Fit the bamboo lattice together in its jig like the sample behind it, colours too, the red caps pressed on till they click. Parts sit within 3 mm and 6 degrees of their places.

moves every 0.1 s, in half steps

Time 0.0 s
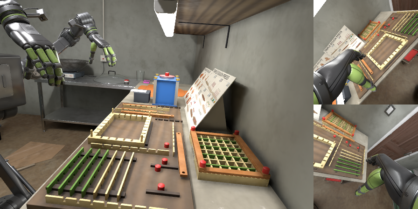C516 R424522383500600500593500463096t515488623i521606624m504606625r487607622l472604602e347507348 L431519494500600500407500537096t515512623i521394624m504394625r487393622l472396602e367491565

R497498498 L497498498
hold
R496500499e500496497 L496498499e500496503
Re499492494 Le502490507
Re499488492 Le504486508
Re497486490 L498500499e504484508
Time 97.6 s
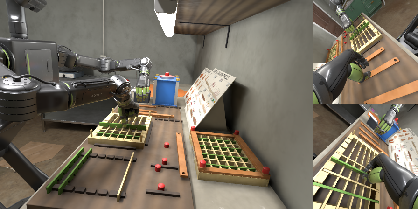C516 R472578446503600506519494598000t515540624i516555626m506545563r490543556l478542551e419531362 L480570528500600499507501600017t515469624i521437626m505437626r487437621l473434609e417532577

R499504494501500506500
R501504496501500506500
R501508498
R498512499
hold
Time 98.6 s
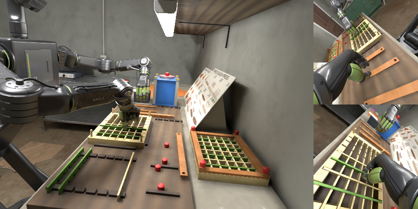C516 R472581446499600506519494598000t515540624i516555625m506545563r490543556l478542551e419533363 L480570528500600499507501600017t515469624i521437626m505437626r487437621l473434609e417532577

R498506499t500499500i500501500
R498500499t500497500i500503500
R498482499t500495500i499505500
R498466496500502500500t500491500i499508500m500498503r500500503l501499504
R500466477498514499500t500493500i499505500m500498505r500499504l500499503
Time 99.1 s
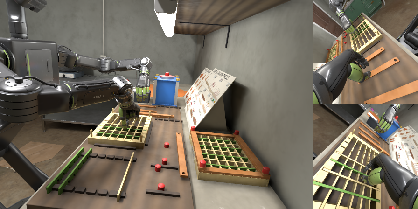C516 R472578445499600506521495598006t515533625i515563626m506544565r490542558l478541553e419532362 L480570528500600499507501600017t515469624i521437626m505437626r487437621l473434609e417532577

R503474451498528499500i500502500m500499508r500498507l501498506
R508486422500544500500t501499500r500499504l500500503
R512494402500558500500m500501504r500501503l500500503e448478440
R513498390497566500500m500500502r500500502l500500502
R514496386497570500500m500500502
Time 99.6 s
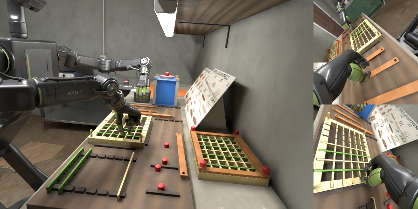C516 R476576421502600503565496576008t515530625i515563626m506543572r490541564l478540558e407526348 L480570528501600499507501600017t515469624i521437626m505437626r487437621l473434609e417532577

R514500383499572502500m500500502r500500502
R515502382499572502500r500500502l501500501
R515506382498572503500r500499501
R517506383498572503500r500499501e471490482
R515506392499568502500l500499501
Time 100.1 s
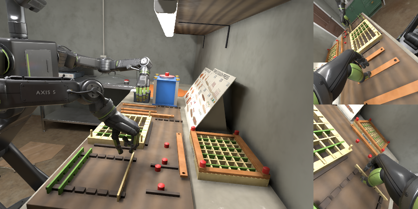C516 R481577388501600501598499517008t515530625i515563626m507543574r490540566l479540559e394524339 L480570528500600499507501600017t515469624i521437626m505437626r487437621l473434609e417532577

R512504405499560502500
R509506425499546502500
R508506445499534502500
R503504467500522500500
R500502484500510500500
